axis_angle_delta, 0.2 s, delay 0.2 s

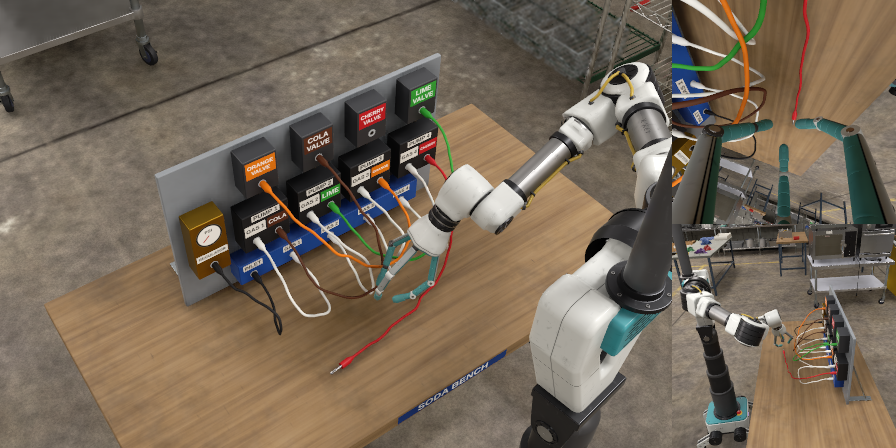R 455 -21 164, 21 49 -85, -92 39 -1, 40, tips 0 -26 200, 23 13 199, -23 13 199. Base. Camera -272 755 1492, 51 -45 -73, -67 -74 -1

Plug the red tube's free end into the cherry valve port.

position: 0.0 8.3 -7.6; rotation: -0.81 0.21 0.54 32.2; gripper: 4.0; index: 0.0 0.0 0.0; middle: 0.0 0.1 0.0
base: 0.0 0.0 0.0
